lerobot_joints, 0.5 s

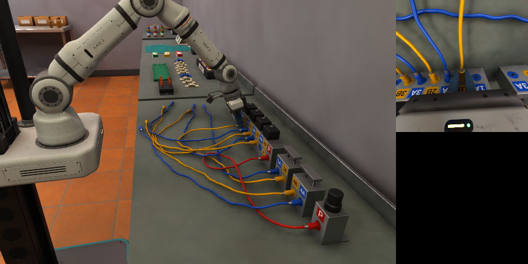R joints -7 45 93 -9 25 17, 709 62 896, 31 -3 -95, 6 100 -1, 13. Torso joints 527. Base. Camera 303 -938 1377, 20 88 -44, 98 -22 1
{"j1.pos": -6.6, "j2.pos": 44.8, "j3.pos": 92.8, "j4.pos": -8.6, "j5.pos": 24.9, "j6.pos": 17.3, "grip.pos": 11, "t1.pos": 526.7, "forward.pos": 0.0, "left.pos": 0.0, "turn_left.pos": 0.0}

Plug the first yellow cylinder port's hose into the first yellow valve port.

{"j1.pos": -6.3, "j2.pos": 46.9, "j3.pos": 89.0, "j4.pos": -8.2, "j5.pos": 25.3, "j6.pos": 16.4, "grip.pos": 0, "t1.pos": 526.5, "forward.pos": 0.1, "left.pos": 0.0, "turn_left.pos": 0.0}
